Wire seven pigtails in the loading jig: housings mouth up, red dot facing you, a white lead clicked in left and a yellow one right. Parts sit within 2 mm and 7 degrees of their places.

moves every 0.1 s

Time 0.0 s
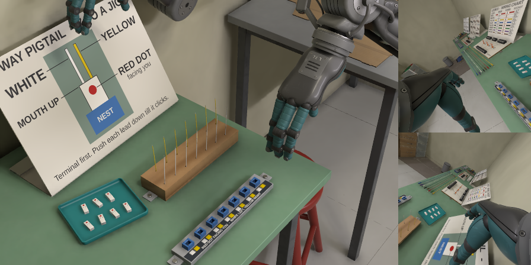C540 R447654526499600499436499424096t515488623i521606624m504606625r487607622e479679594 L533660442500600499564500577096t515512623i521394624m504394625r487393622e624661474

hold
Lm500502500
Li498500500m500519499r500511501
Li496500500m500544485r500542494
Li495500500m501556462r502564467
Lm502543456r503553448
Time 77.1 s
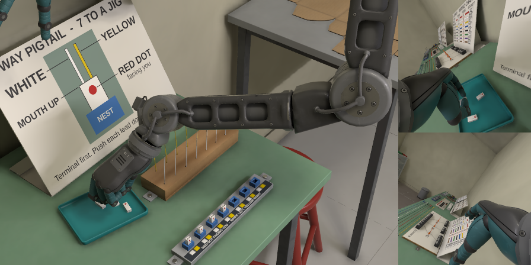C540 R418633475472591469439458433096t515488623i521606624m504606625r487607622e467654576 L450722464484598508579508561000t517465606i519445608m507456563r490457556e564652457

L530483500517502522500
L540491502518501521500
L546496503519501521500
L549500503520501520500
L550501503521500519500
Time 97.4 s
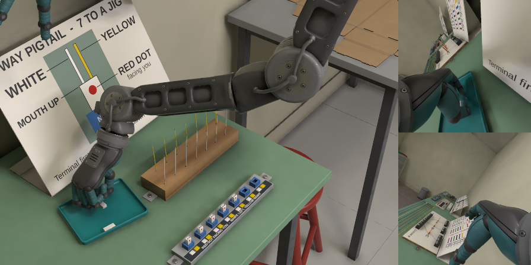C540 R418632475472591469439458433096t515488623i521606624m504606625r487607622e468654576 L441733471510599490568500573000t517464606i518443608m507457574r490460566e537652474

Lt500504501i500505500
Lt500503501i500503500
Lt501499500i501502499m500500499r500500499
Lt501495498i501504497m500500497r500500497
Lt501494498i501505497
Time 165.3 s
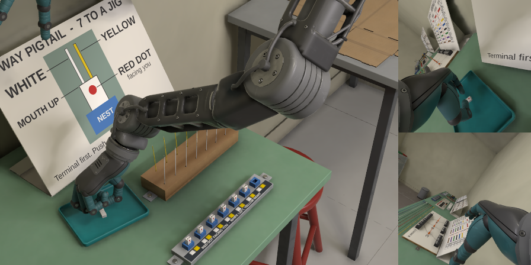C540 R418633475472591469439458433096t515488623i521606624m504606625r487607622e468654576 L444731464507599488589499545007t517469606i518437607m506457574r490460566e526632439

L497509503
L500506501
hold
hold
hold
L500501500
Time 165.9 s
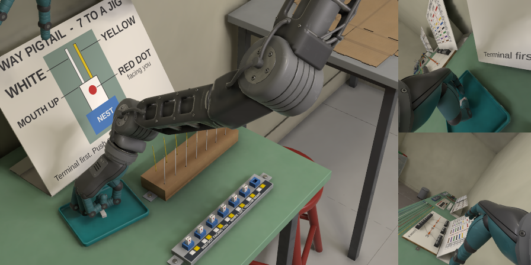C540 R418632475472591469439458433096t515488623i521606624m504606625r487607622e468654576 L443733465507599488589500545007t517469606i518437607m506457574r490460566e525633441

hold
L500501500
L500501500
L500502500
hold
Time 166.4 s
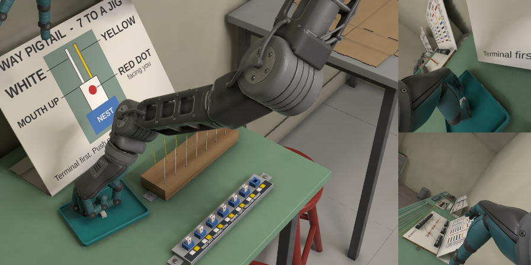C540 R418632475472591469439458433096t515488623i521606624m504606625r487607622e468654576 L443734465507599488589500545007t517469606i518437607m506457574r490460566e524633441

L500501500
L500501500
hold
L500501500
hold
Li499500501
L501501500
hold
L502499500
L502497500500499500500
L502497500
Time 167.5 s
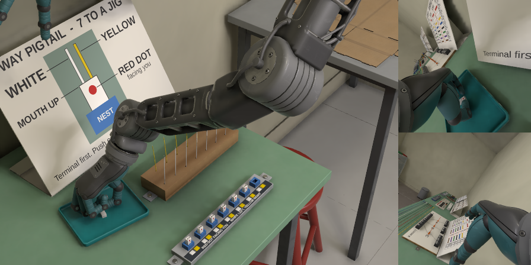C540 R418633475472591469439458433096t515488623i521606624m504606625r487607622e468654576 L443734465506599488589500545007t517469606i518437608m506457574r490460566e525633441

hold
hold
hold
L499499500t500495500i501505500
hold
Li501506499
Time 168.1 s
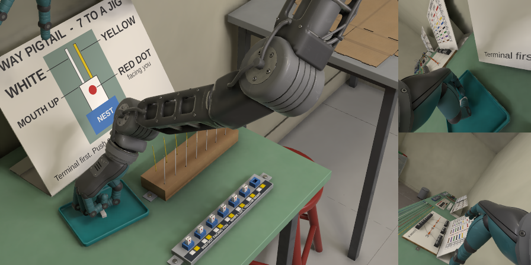C540 R418632475472591469439458433096t515488623i521606624m504606625r487607622e468654576 L443733465506599488589500545001t517465606i518441608m506457574r490460566e525633441

Li500506499
Li500505500
Lt500504500i500502500
Lt500500499i500501499m500500499
Li500500499
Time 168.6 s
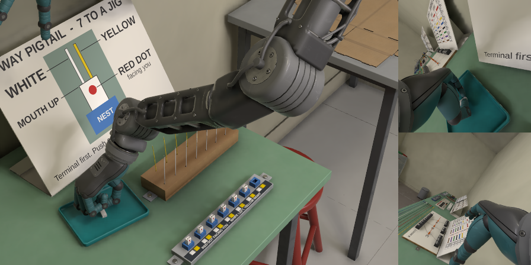C540 R418632475472591469439458433096t515488623i521606624m504606625r487607622e468654576 L443733465506599488589500545000t517466606i519445608m506457574r490460566e525633441

L500499500t500499500i500497500m499500500
Lt500505501i499492500m500500501
hold
Lt500503500
hold
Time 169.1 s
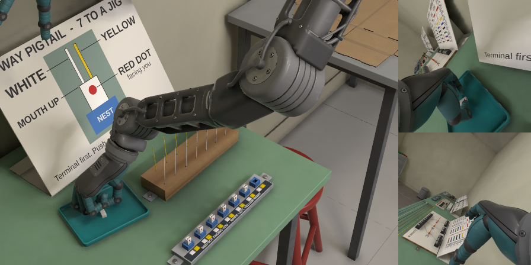C540 R418632475472591469439458433096t515488623i521606624m504606625r487607622e468654576 L443733465506599488589500545008t517469606i518437608m506457575r490460566e525633441

hold
hold
Lt500495500i500505500
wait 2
L499500500i500505500
Lt500499500i500505500
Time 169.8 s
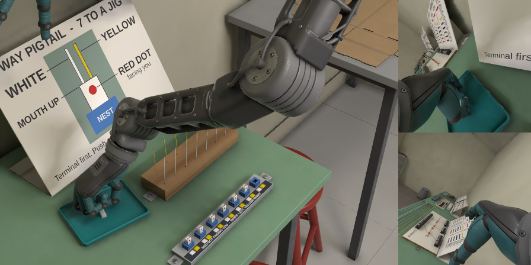C540 R418632475472591469439458433096t515488623i521606624m504606625r487607622e468654576 L443733465506599488589500545000t517464606i518442608m506457575r490460566e525633441

Lt500504500i501505500
Li501505499
Lt500500499i500502499m500500499
Lt501495498i501503498m500500497r500500498
Lt501493498i501503498r500500497
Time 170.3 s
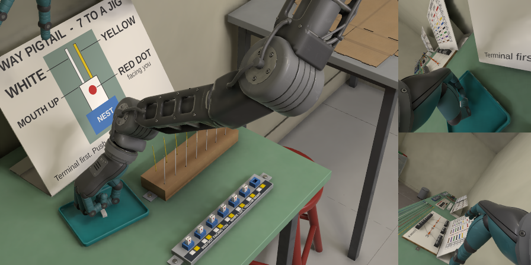C540 R418632475472591469439458433096t515488623i521606624m504606625r487607622e468654576 L443733465506599488589500545000t517465605i519448607m507457574r490460565e525633441

Lt501494498i501504498m500500497
Lt499498502i499500502m500500502r500500502
Lt499498502i499500502
Lt500497501
Lt500496500
Lt500500499i500501499
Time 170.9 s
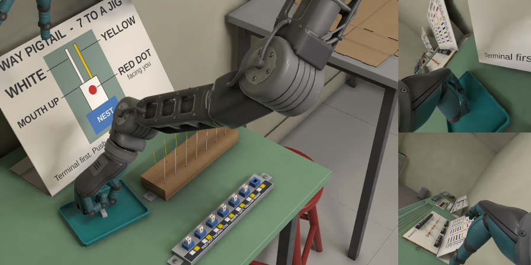C540 R418632475472591469439458433096t515488623i521606624m504606625r487607622e468654576 L443733465506599488589500545000t517460607i519449608m507457574r490460566e525633441

Lt500502500i500498500
Lt500507501i499493500
Lt501508501i499489500
Lt501508501
Lt500507501
Lt500505500
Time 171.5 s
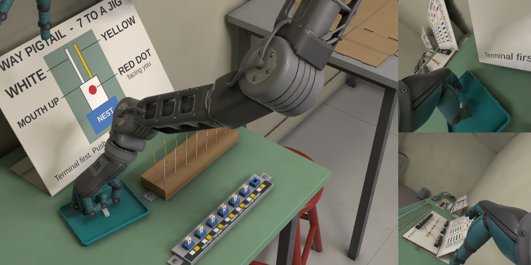C540 R418632475472591469439458433096t515488623i521606624m504606625r487607622e468654576 L443733465506599488589500545007t518469607i518438608m507456574r490460566e525633441

hold
hold
hold
Lt500499500
hold
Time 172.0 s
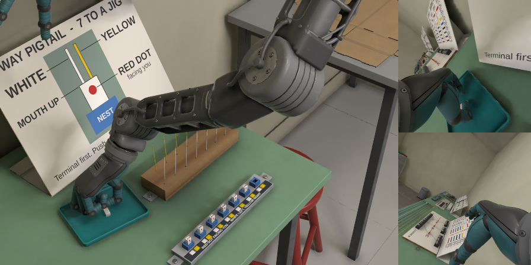C540 R418632475472591469439458433096t515488623i521606624m504606625r487607622e468654576 L443733465506599488589500545009t517471606i518437608m507456574r490460566e525633441

hold
Lt500499500
hold
Lt500499500
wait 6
L500495500
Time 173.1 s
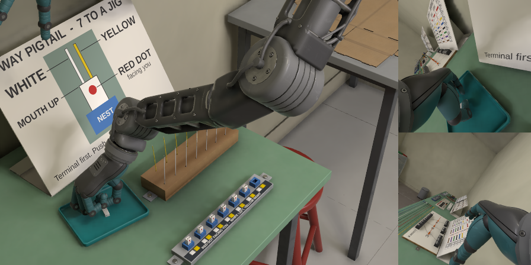C540 R418632475472591469439458433096t515488623i521606624m504606625r487607622e468654576 L443733465506599488589500545007t517469606i518437608m507456574r490460566e525633441

L500490500
L500488500
L500489499
L500493499
hold
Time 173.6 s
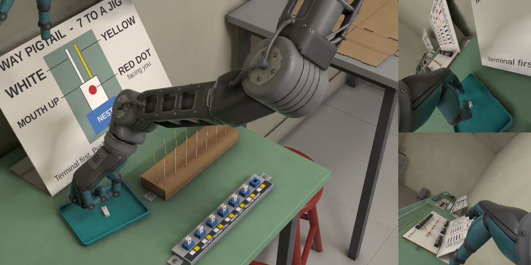C540 R418632475472591469439458433096t515488623i521606624m504606625r487607622e468654576 L443728465506599488589500545007t517469606i518437608m507456574r490460566e526631438

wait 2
L504498494
L508497487
L510497483
L508498486e506494489
L504498493
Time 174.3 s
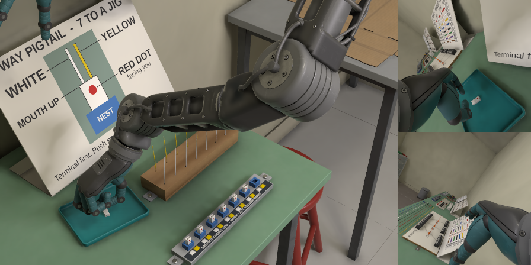C540 R418633475472591469439458433096t515488623i521606624m504606625r487607622e468654576 L446727460506599488589500545007t517469606i518437608m507456574r490460566e529630434

L501499497
hold
hold
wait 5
L498505508
L496509515
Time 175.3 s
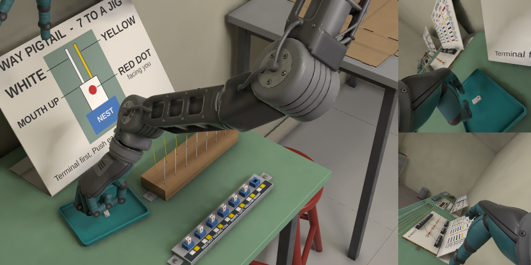C540 R418632475472591469439458433096t515488623i521606624m504606625r487607622e468654576 L446728460506599488589500545007t517469606i518437608m507456574r490460566e529630434

L495511519
L495511515
L497511508
L499509503
L500506501
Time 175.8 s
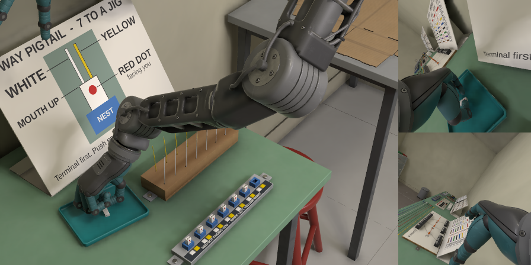C540 R418632475472591469439458433096t515488623i521606624m504606625r487607622e468654576 L444733466507599488589500545007t517469606i518437608m507456574r490460566e526633440

hold
L500500500
hold
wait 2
Lt500495500i500505500
hold
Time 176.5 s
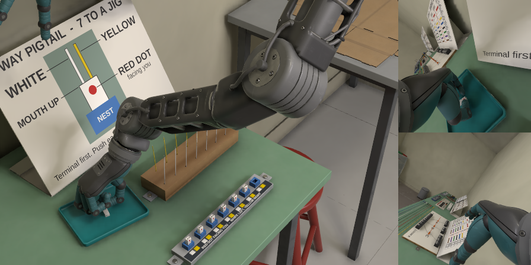C540 R418632475472591469439458433096t515488623i521606624m504606625r487607622e468654576 L444733466506599488589500545004t517467606i518440608m507456574r490460566e526634441

Li500505500
Lt500498500i501505500
Lt500499500i501505500
Lt500499500i501505500
Lt500501499i500501499
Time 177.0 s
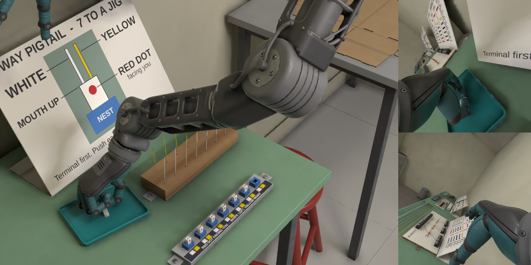C540 R418632475472591469439458433096t515488623i521606624m504606625r487607622e468654576 L444733466506599488589500545000t517465607i519445609m507456574r490460566e526634440

Lt500497497i500503497m500500498r500500498
L500501500t501495496i501504496m500500497r500500497
Lm500500497
Lt501493497i501506497m500500497r500500497
Lm500500497r500500497
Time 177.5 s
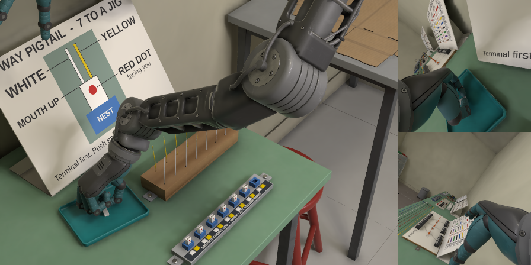C540 R418632475472591469439458433096t515488623i521606624m504606625r487607622e468654576 L444733466506599488589500545000t518465606i519445608m507456570r490460562e526634441

Lm500500497
Lm500500497r500500497
hold
Lm500500497r500499497
L500497500
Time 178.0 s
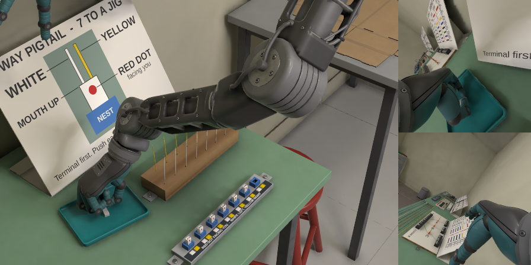C540 R418632475472591469439458433096t515488623i521606624m504606625r487607622e468654576 L444733466506599488589500545000t517465606i519445608m507456566r490459558e526634441

L500491499502500501500m500500497r500499498
L501484498507500504500
L502477497514500508500e520488472
L507473496521499512500t501494497m500499499r500499499e532486466
L514470494524499514500
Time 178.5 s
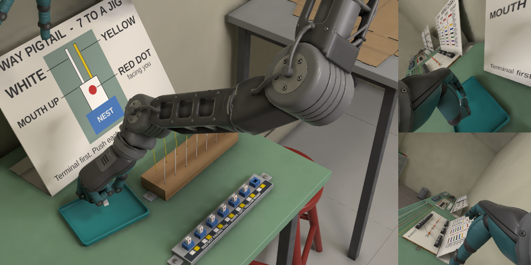C540 R418632475472591469439458433096t515488623i521606624m504606625r487607622e468654576 L445723465494599510589501546000t518465606i519445608m507456563r490458556e533630431

L527475493526498515500
L540484493526497515500
L548493494524497514500
L549498496521497513500
L546500498518497513500e567508514
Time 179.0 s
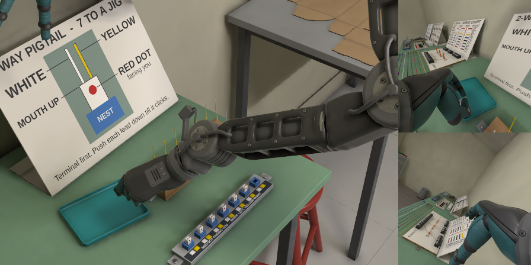C540 R418632475472591469439458433096t515488623i521606624m504606625r487607622e468654576 L465716464471584546586502551000t518465606i519445608m507455563r490457556e566628422

L541502501515497511500
L535502504512497509500
L530501505510497508500
L529501506510498508500
L531502507510497509500
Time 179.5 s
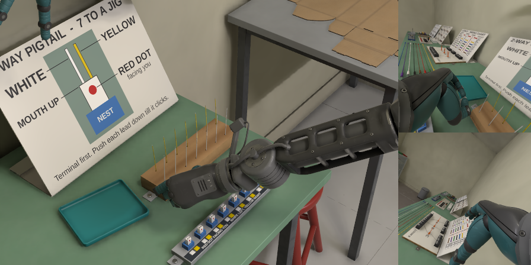C540 R418632475472591469439458433096t515488623i521606624m504606625r487607622e468654576 L481715466458567561584504554000t518465606i519445608m507455563r490457556e594635437

L534503509510496510500
L536502511511494510500e535510565
L539502513512493512500
L545501518513490515500
L551503525514488517500
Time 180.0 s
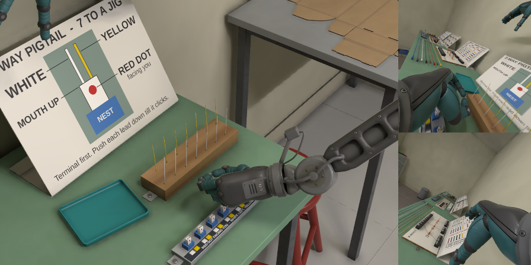C540 R418632475472591469439458433096t515488623i521606624m504606625r487607622e468654576 L501715473438543566576508565000t518465606i519445608m507455563r490457556e611639470

L554503527514486517500
L547505523511488514500
L535510518507492509500
L524515514503496505500
L516517510
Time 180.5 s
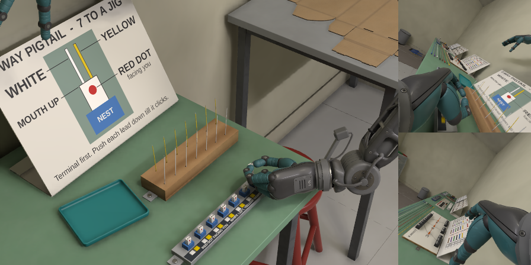C540 R418632475472591469439458433096t515488623i521606624m504606625r487607622e468654576 L520719483423523560563511577000t518465606i519445608m507455563r490457556e614638492

L511515507
L505509503
hold
hold
L500500500
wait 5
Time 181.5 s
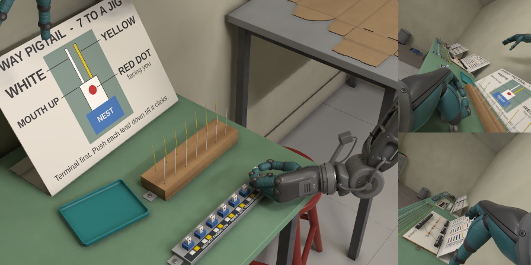C540 R418632475472591469439458433096t515488623i521606624m504606625r487607622e468654576 L522722484424522560564510576000t518465606i519445608m507455563r490457556e612639492

L500502499
L500503499
L500503499
L500503499
L499503499
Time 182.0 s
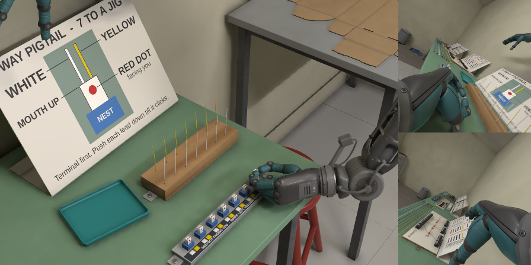C540 R418633475472591469439458433096t515488623i521606624m504606625r487607622e468654576 L522724483424522560564511576000t518465606i519445608m507455563r490457556e611640492

L498502499
L497502500
hold
L499501501
hold
L500501501
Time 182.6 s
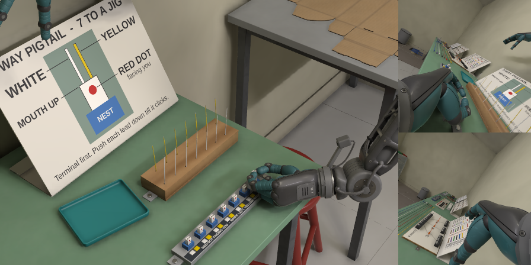C540 R418632475472591469439458433096t515488623i521606624m504606625r487607622e468654576 L521725484424522560564510576000t518465606i519445608m507455563r490457556e610641492

L500501501
hold
L500501500
L500501500499500498500
L500501500498500497500
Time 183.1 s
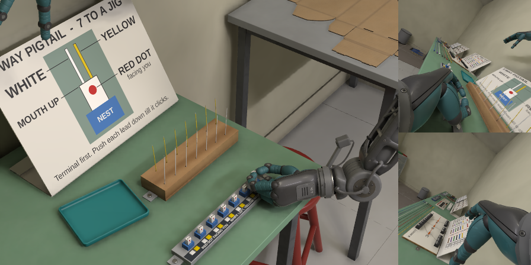C540 R418632475472591469439458433096t515488623i521606624m504606625r487607622e468654576 L521725484424524560564510576000t518465606i519445608m507455563r490457556e610641492

L501501499
hold
L501500499
hold
hold
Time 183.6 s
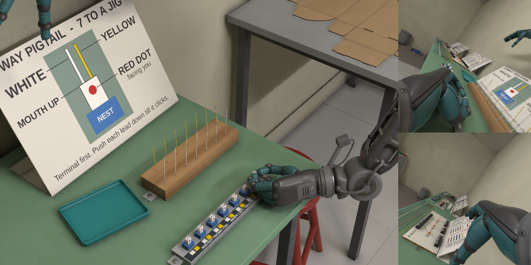C540 R418633475472591469439458433096t515488623i521606624m504606625r487607622e468654576 L522725483424526560564510576000t518465606i519445608m507455563r490457556e611640492

hold
hold
Lt500497499i501503499
L500501500t501500500i500501500
Lt500502500i500498500
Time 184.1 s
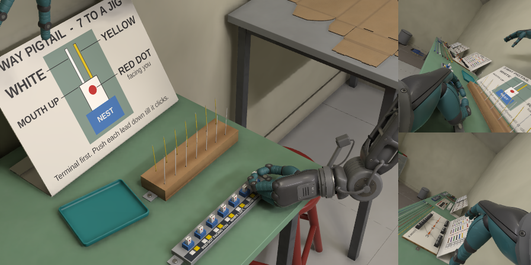C540 R418632475472591469439458433096t515488623i521606624m504606625r487607622e468654576 L522726483424526560564510576000t518466606i519445608m507455563r490457556e611640492

Lt500504501i499496500
Lt500503500
Lt500500499
Lt500499500
Lt500499500
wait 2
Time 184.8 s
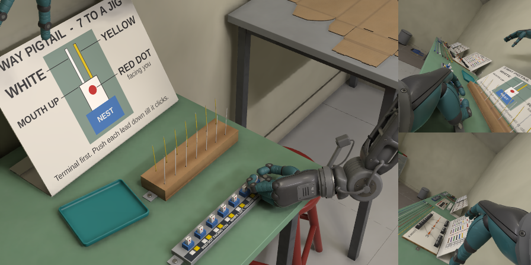C540 R418632475472591469439458433096t515488623i521606624m504606625r487607622e468654576 L522726483424526560564510576004t518468606i518441608m507455563r490457556e611640492

L499492505500499501500t500501500i500499500e504496509
L497484512501498502500e507492517
L493481527503494505500i500497500m500501503r500501502e503492527
L489483539504490509500m500500506r500501505e496496529
L486484548505488511500m500502507r500502508e492499526
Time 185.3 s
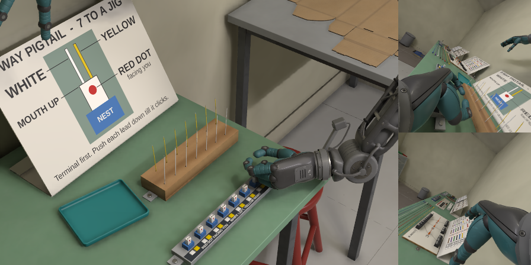C540 R418633475472591469439458433096t515488623i521606624m504606625r487607622e468654576 L519719493418518555557512581006t518468606i518439608m507456566r490458558e612638501

L486485549505488511500m499500506r500501507e490500521
L487486546505488510500m499500505r500501505e487502518
L486487542504489509500e485504516
L485491531502493506500m500500502e487505509
L485495519501497503500m500500501r500500501
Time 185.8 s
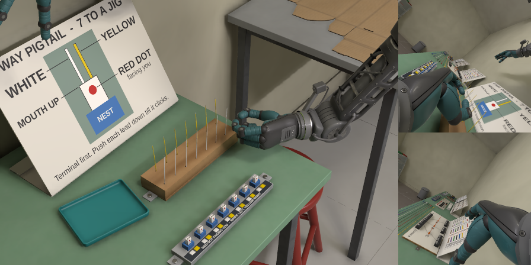C540 R418633476472591469439458433096t515488623i521606624m504606625r487607622e468654576 L512711514408501539539513591006t518468606i518438608m506456573r490460565e606639510

L485498510m500500501
L485499508
L489500505
hold
hold
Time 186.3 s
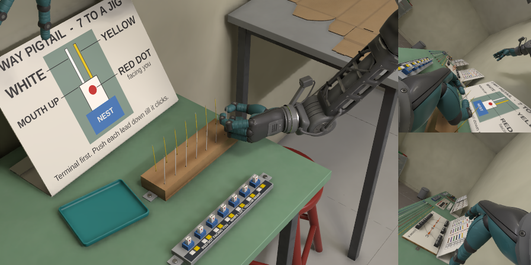C540 R418632475472591469439458433096t515488623i521606624m504606625r487607622e468654576 L506711518408500538538513592006t518468606i518438608m506457574r490460566e602641512

hold
hold
L501499500
L501498499
hold
hold
